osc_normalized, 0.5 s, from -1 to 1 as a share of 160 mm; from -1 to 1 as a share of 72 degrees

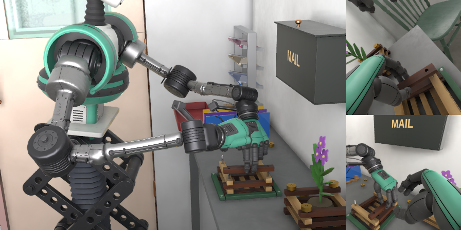R 454 -297 212, 7 70 -71, 84 34 43, 32, tips 15 23 125, 24 71 126, 6 70 125, -10 40 66, -22 39 59. L 506 -173 89, 1 -3 -100, -16 99 -3, 14, tips 15 -34 123, 24 -63 125, 6 -63 125, -10 -43 56, -22 -42 51. Base. Camera 402 -1432 641, -8 95 -29, 100 8 -4

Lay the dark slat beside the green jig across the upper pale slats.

[0.000, 0.000, 0.000, 0.000, 0.000, 0.000, 0.32, 0.000, 0.000, 0.000, 0.000, 0.000, 0.000, 0.000, 0.000, 0.000, 0.000, 0.000, 0.000, 0.000, 0.000, 0.000, 0.000, -0.002, -0.115, 0.000, 0.000, 0.000, 0.99, 0.008, 0.005, 0.006, 0.000, 0.000, 0.000, 0.000, 0.000, 0.000, 0.000, 0.000, 0.000, 0.000, 0.000, 0.000, 0.000, 0.000, 0.000]
